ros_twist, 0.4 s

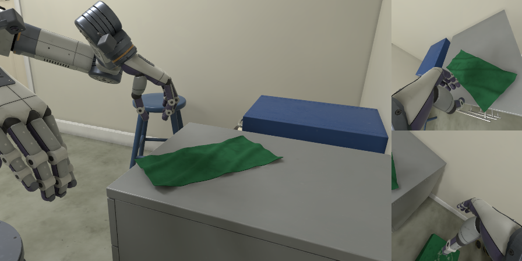R 588 -103 745, 0 0 -100, 100 0 0, 96, tips 15 -12 123, 21 106 124, 4 106 125, -13 107 122, -28 104 102. L 563 259 704, 2 1 -100, -83 -56 -2, 29, tips 16 -26 124, 21 -69 125, 4 -72 125, -12 -73 122, -27 -75 109. Camera 910 -352 942, -35 86 -37, 92 38 2

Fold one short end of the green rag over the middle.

right_twist: {linear: {x: -0.005, y: -0.016, z: 0.004}, angular: {x: 0.00, y: 0.00, z: 0.00}}
right_gripper: {position: 0.096}
right_thumb: {thumb_x: 0.000, thumb_y: 0.000, thumb_z: 0.000}
right_index: {index_x: 0.000, index_y: 0.000, index_z: 0.000}
right_middle: {middle_x: 0.000, middle_y: 0.000, middle_z: 0.000}
right_ring: {ring_x: 0.000, ring_y: 0.000, ring_z: 0.000}
right_little: {little_x: 0.000, little_y: 0.000, little_z: 0.000}
left_twist: {linear: {x: 0.084, y: -0.128, z: -0.121}, angular: {x: 0.01, y: 0.00, z: 0.51}}
left_gripper: {position: 0.036}
left_thumb: {thumb_x: 0.001, thumb_y: 0.006, thumb_z: -0.001}
left_index: {index_x: 0.000, index_y: -0.006, index_z: -0.001}
left_middle: {middle_x: 0.000, middle_y: -0.003, middle_z: -0.001}
left_ring: {ring_x: 0.000, ring_y: 0.000, ring_z: 0.000}
left_little: {little_x: 0.000, little_y: 0.000, little_z: 0.000}
